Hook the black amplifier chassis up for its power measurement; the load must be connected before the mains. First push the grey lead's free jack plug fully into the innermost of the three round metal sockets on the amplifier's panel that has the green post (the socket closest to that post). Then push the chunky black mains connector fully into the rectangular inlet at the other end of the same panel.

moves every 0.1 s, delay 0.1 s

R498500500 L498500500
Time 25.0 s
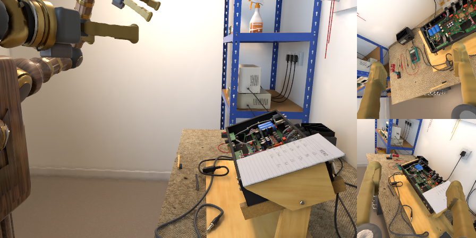C514 R473494384559508580580499440100e411471272 L485473493586550505484538409100e399506518

hold
L501498498502501499500
L507497495504502497500
L514496491507503494500
L521494486510505491500
L526494481514506489500e509490496
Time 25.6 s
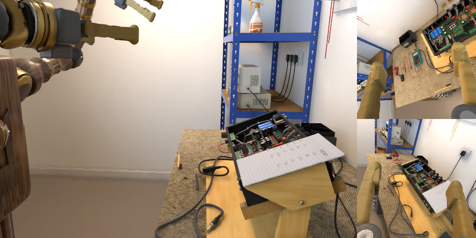C514 R473494384559507580580499441100e411471272 L488472492589546506483543411100e399506518

L530494475518509487500e509487495
L532494469521511484500e509487495
L534496462525515482500e510488495
L534499456530517481500e512487494
L534505453536520480500e513486493
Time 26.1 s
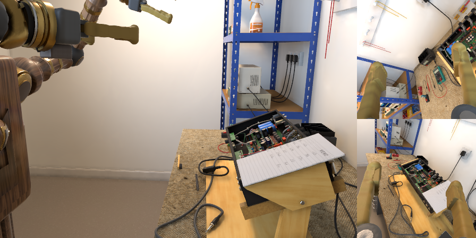C514 R473494384559507580580499441100e411471272 L502470480597525502483570430100e401504517

L533512452544521479500e514486493
L533522454555522478500e515487493
L532534460567522476500e517490493
L530547469576521476500e516492494
L524560478582519476500e517492493
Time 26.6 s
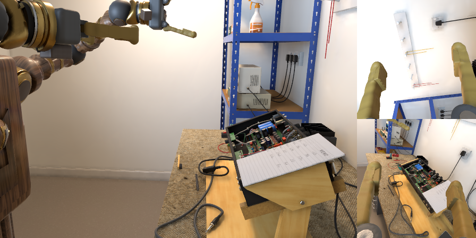C514 R473494384559507580580499441100e411470272 L517478461598501481500600501100e403502516

L518571484583519476500
L510581487583521478500
L502590490581523480500
L493598495578526483500
L484603500573529485500
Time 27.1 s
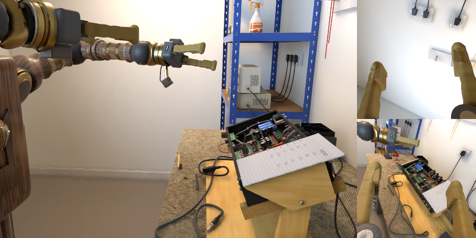C514 R473494384559507580580499441100e411471272 L525510453588507454542533585100e405502516

L476604506567531488500
L470601511561532490500e522501493
L465593515554532493500
L462582517546531496500
L463570519538528498500
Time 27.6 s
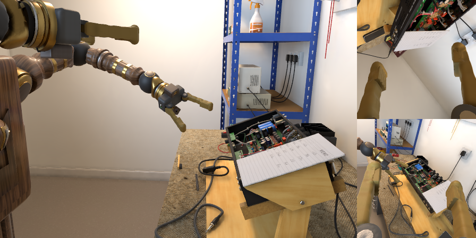C514 R473494384559507580580499441100e411471272 L516553455567544440574454549100e408503515

L466557520530524499500
L471542518523519500500
L477528514516514500500
L485514509
L491504505504503501500
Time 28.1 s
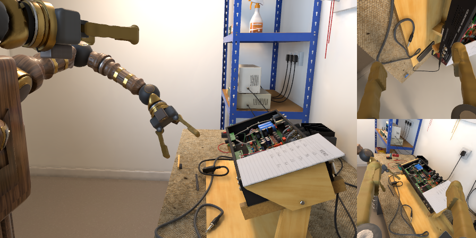C514 R473494384559507580580499441100e411471272 L506574461550565442581442504100e409504515

L494499504
hold
L495497502501500500500
hold
L495497500501500500493
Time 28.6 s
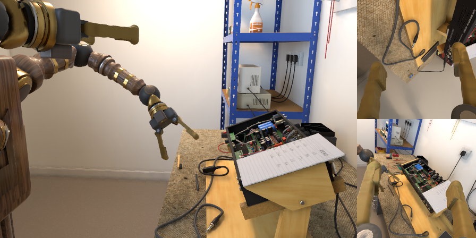C514 R473494384559507580580499441100e411471272 L505576462548567443582443502100e410504515

L496499494502499501500
L497502485504499502491
L499507470507498504500
L501512458510498506491
L504516450513497507500
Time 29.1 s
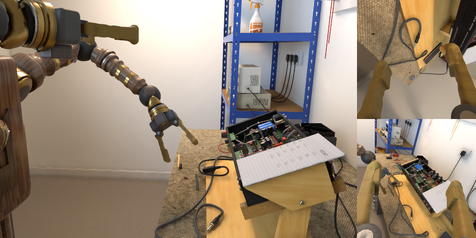C514 R473494385559507580580499441100e411471272 L505577456547571447583445500082e414499511

L506519447514497508491
L509522448515497509500
L513524452516496510495
L517526459517496510500
L520528464518496510500
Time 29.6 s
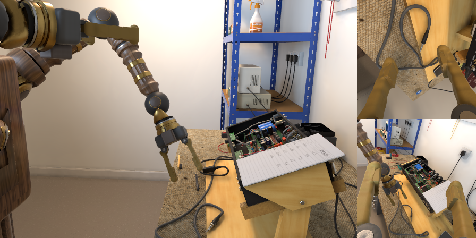C514 R473494384559507580580499440100e411470272 L511588433537587468591459494062e444479473

L524529472518497510500
L525528479517497509500
L523523486514498508500
L517517491510498506500
L510509496506499503500
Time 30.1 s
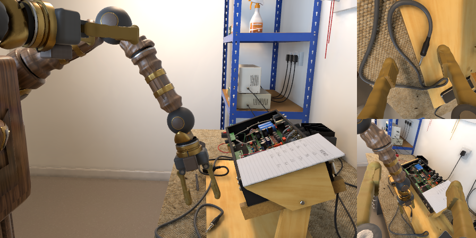C514 R473494384559507580580499441100e411470272 L521600424526596490596473490062e456486442

L503503499
hold
hold
hold
hold
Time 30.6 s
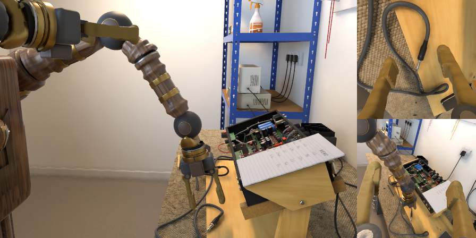C514 R473494384559507580580499441100e411471272 L522601424525597492596474490062e457487440

L497498501
hold
hold
hold
L500504497500500500490
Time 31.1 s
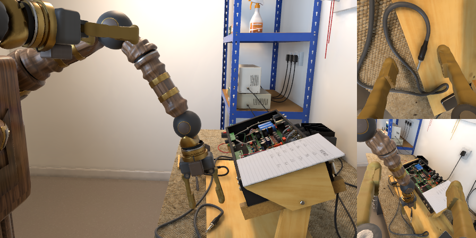C514 R473494384559507580580499441100e411471272 L522600424525597492596474490062e457487440

L502510495500500500485
L505518491
L507524490500500499493
L506525491
L505523493
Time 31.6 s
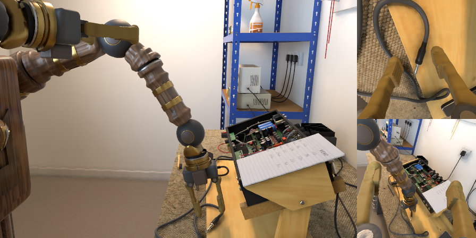C514 R473494384559507580580499441100e411471272 L524607422525597493596474490045e459492438

L503517496
L501512498
L496506500
L492502500500500500491
L489499501
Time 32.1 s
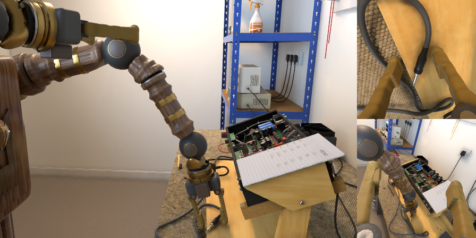C514 R473494384559507580580499441100e411471272 L525613420525596492596474490044e461499436

L489498501500500500484
L488498501
L489498500500500500492
L493497500
L498497499
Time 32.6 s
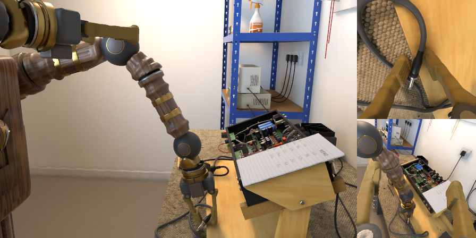C514 R473494384559507580580499441100e411471272 L522613421525596492596474490020e461497436

hold
hold
hold
L498498500500500500490
L498498500500500500490
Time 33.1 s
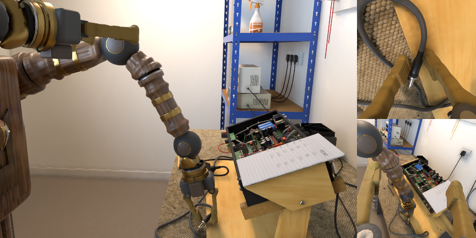C514 R473494384559507580580499441100e411471272 L522613421525597493596474490018e461497436

L498498500500500500491
L498499500500500499490
hold
hold
hold
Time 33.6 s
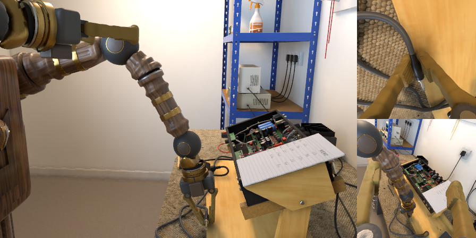C514 R473494384559507580580499441100e411471272 L522613421526596493596474490004e461497436

hold
L496495500
L494491500
L491484501500497500500
L488480501499494500500
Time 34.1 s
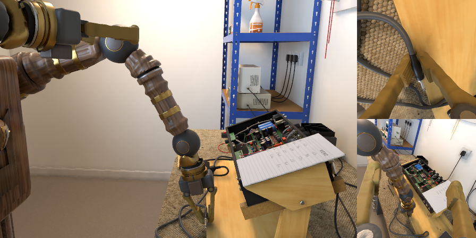C514 R473494384559507580580499441100e411471272 L521610421526596493596474491004e460494436

L486478501497488500500
L485479501496484499500
L485480500495480499500
L486481500494479499500
L489482499494478499500
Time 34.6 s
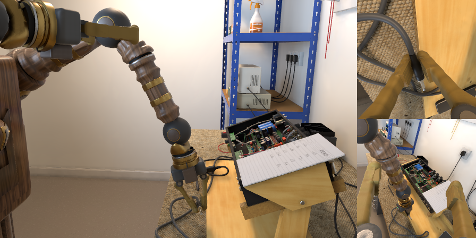C514 R473494384559507580580499441100e411471272 L516603421528596493596473511003e456486434

L491484499493478499500
L493485499493477499500
L493486499493477499500
L495487498493478499500
L496488498493478499500
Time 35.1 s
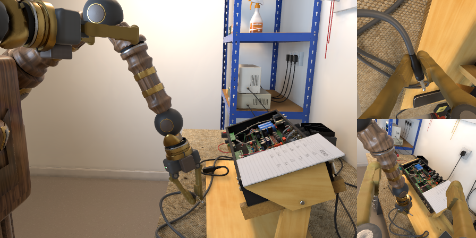C514 R473494384559507580580499441100e411471272 L513596421532595494585474547003e451478431

L498489498493478498500
L500490498493478498500
L502491498492478498500
L503491498492478498500
L504493498492478498500
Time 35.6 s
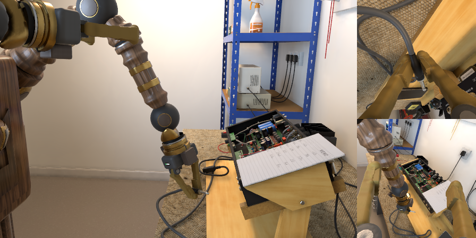C514 R473494384559507580580499441100e411471272 L514592420536593495565479574003e449476428

L505494498492479498500
L507494498491479498500
L508495498491479498500
L510496498491478498500
L510497498491478498500
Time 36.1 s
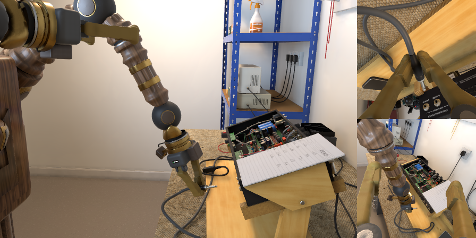C514 R473494384559507580580499441100e411471272 L518590419540592495538488592003e449476426

L511498498491479498500
L511499499491480498500
L510499500492483498500
L507499500494487499500
L504499501497492499500
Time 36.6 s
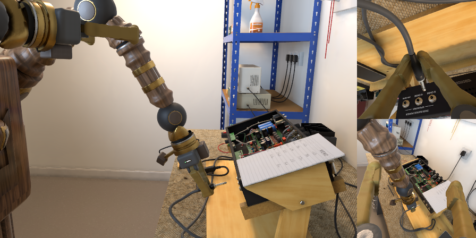C514 R473494384559507580580499441100e411471272 L522590418543590496514498599003e450477424

hold
hold
hold
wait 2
L502498501e508518489
L505496501500500501500
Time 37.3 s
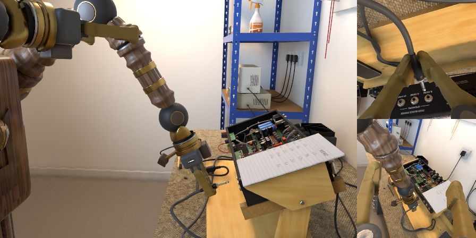C514 R473494384559507580580499441100e411471272 L523590418543590496509500600003e450478423

L508494501500500502500
L508494502500500503500
L506495502
L502497502
hold
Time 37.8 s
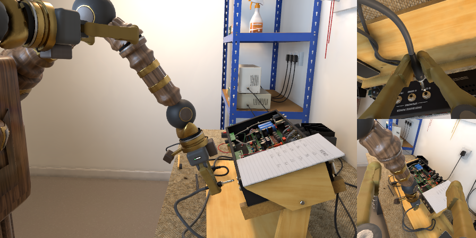C514 R473494384559507580580499441100e411471272 L527588418540591496510500600003e450480420

hold
L499498501
L500498501
L501498501499499499500
L501498501
L501498501
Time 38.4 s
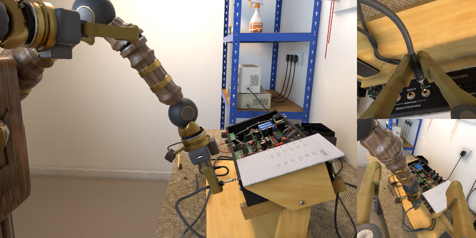C514 R473494384559507580580499441100e411471272 L528588418540591496509500600003e450480420

L501498501
L500498501
L500498501
hold
hold
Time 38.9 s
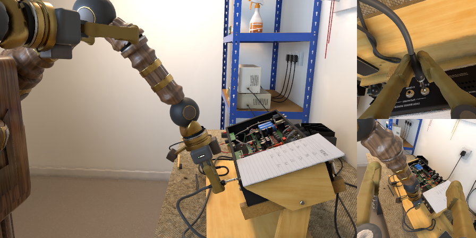C514 R473494384559507580580499441100e411471272 L529587418541591496509500600003e450480419

hold
L501498501
L503497501
L505496501
L505496500
L503497500
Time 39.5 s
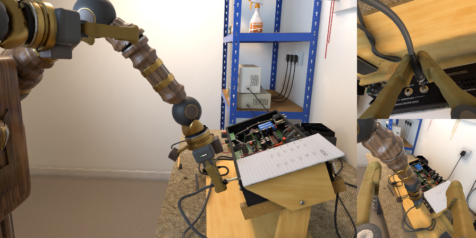C514 R473494384559507580580499441100e411471272 L530587418541591496509500600003e450481419

L501498501
hold
hold
L502498501
L504497501
